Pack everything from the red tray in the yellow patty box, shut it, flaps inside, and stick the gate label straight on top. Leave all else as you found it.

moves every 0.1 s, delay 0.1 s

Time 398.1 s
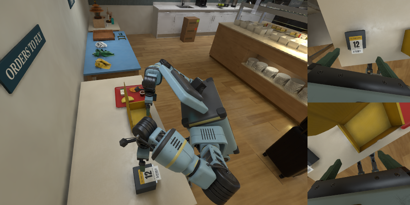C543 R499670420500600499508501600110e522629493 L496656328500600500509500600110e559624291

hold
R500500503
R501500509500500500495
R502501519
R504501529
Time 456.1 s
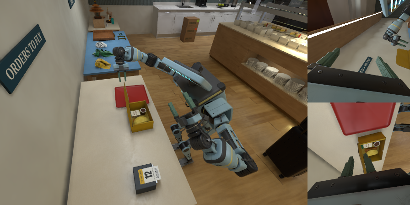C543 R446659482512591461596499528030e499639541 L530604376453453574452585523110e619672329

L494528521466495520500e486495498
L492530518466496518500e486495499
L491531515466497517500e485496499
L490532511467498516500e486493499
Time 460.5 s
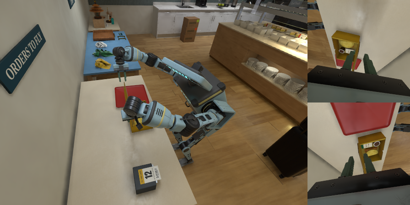C543 R446659482512591461596500528030e500639542 L474659386489591539404500472030e550642366

R501507497500499500494 L499506503500500500494
R502512494 L498511505
R502516492501499500492 L497515508501499500492
R503520491501499500492 L497519510501499500493
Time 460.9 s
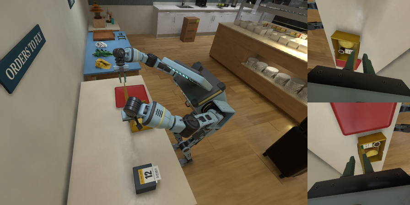C543 R447662480512591461596500529022e499641543 L474662388489591539404500472019e550645364

R503522490 L497520509
R503519492 L498518508
R502516493 L498515507
R502511496 L499510504
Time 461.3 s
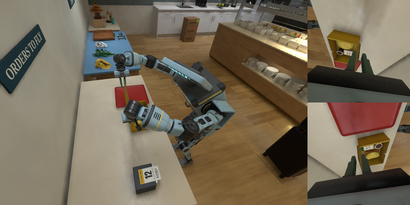C543 R448671476513592462595499530016e497645544 L473670392489591539404501471017e550649362

R501506498 L499506502
R500503499
L500501501
hold
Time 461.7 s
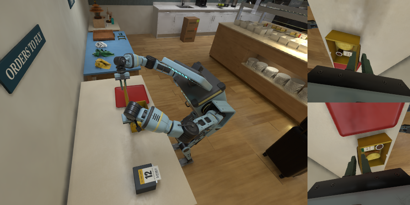C543 R448674475513592462595499530016e497646544 L473673393489591539404501471017e550650362

R500500500500500500493 L500500500500500500493
hold
R500500500500500500496 L500500500500500500493
L500500500500500500496
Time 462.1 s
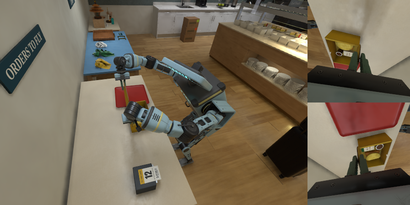C543 R448674475513592462595499530003e497646544 L473673393489591539404501471009e550650362

R500500500500500500497
L500500500500500500497
hold
hold
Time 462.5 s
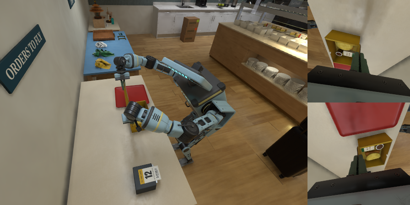C543 R448674475513592462596499530003e497646544 L472673393488591539404500471002e550650362

hold
hold
R502500500500502500500 L502500501500498500500
R504500501499504501500 L503500501500496500500
R506500501499508501500 L505500503500492500500
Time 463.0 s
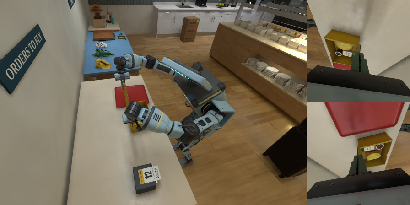C543 R449674475511592461596500526002e498646546 L473673393486591539405499468002e551650360

R508500501499511501500 L507499504500488500500
R510500501499514501500 L509499505500485500500e517496486
R511500501499516501500 L509500506500484501500
R512500500499517501500 L509500507500483501500
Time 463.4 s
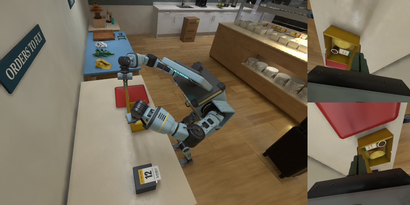C543 R453674476501591459600502506002e500646555 L477673395477591535414498448002e558649354

R512501500499518500500 L509500507500482501500
R512501499499518500500 L509500508500482501500
R511501498499517501500 L508500509500483501500
R511501498499517501500e507491510 L507500509500483501500
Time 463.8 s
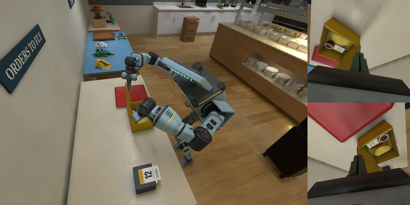C543 R458674476488591460598503478002e503644562 L481673398466590527432496427002e564648349

R511501497499517501500 L506500509500483501500
R511501497499517501500 L506500510500483501500
R511502496498517501500 L506500510500483502500e505489501
R511502495498517501500 L505500510501483502500
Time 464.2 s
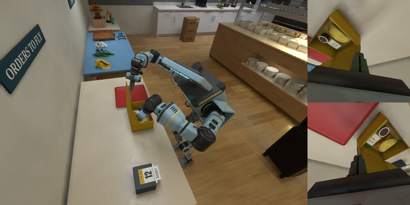C543 R462674474476589462588504453002e506641565 L484674401458589517454495412002e567644348

R511502494499517501500e501496498 L505500511501483502500
R510502494499517501500e499498495 L504500511501483502500
R509502494498517501500e498498493 L503500511501483502500
R509502493498517500500e497499491 L502500511501483502500
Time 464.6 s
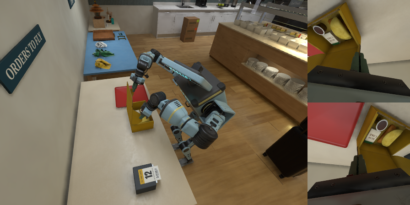C543 R466675472464588468572504431002e506639564 L486674406452587506479495402002e567640350

R508502492498517500500e495501487 L502501512501483502500
R508502492498517501500e496498486 L501501512501483502500
R507502492498517501500 L500500512501484502500
R507502492498517501500 L500501512501484502500
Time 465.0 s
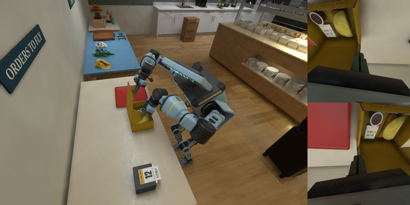C543 R470676469455586476551503414002e504638558 L487675410449586494506497400002e564636355

R507503491497517501500 L500501512501484503500e488497512
R507504491497516503500e497498483 L501502512501484505500e486502511
R508505492496515504500e495503484 L501503512501485506500
R508507494495512506500e496503489 L503505511500489508500
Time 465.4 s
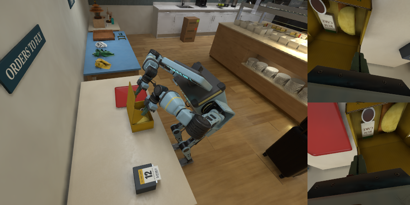C543 R473677465446583484527499404003e503636552 L488676414446582482531500405002e559635360

R509510497495509509500e497503492 L505508509498492511500
R509513500495505512500e498503497 L507510508497496513500
R509515502495501514500e499503500 L508512506495499515500
R509516503496499515500 L509513504494502515500
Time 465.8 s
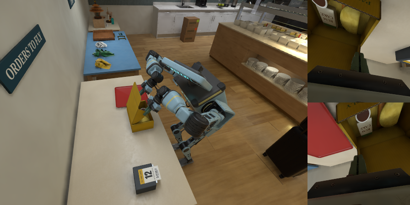C543 R477681465430569483519496402003e502637550 L491681417432569474540504408002e558635361

R508517504497497515500 L509514503493504514500
R507516504498496514500 L507513502493505513500
R505514504499496512500 L506511502494505510500
R504510502500497508500 L504507502496504507500
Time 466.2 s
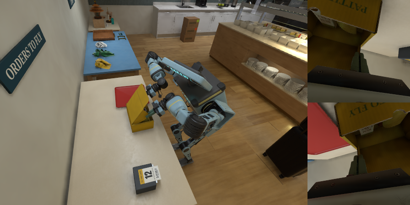C543 R480687467417551477524496403003e500641550 L494687417419551472534503406002e556638361

R502507501501498505500 L503504502498503504500
R501504500 L501501502499502502500
R501502500501499500500 L500500502
hold
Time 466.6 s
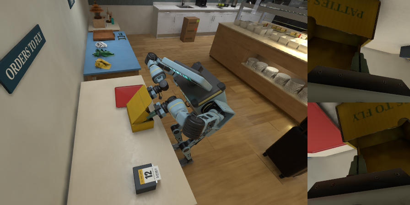C543 R481689467415547476526497404003e500642550 L495688417416547472533502406002e556639361

hold
L499499502500501500522
hold
hold
hold
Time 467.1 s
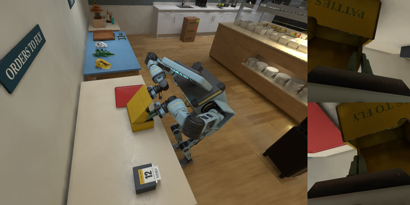C543 R481689467415547475526497404003e500642550 L495688418416547472532502405024e555639361

L500500499
L503500500501501498500
R499501499 L507501502501501496500
L513500503502501492500e506494498
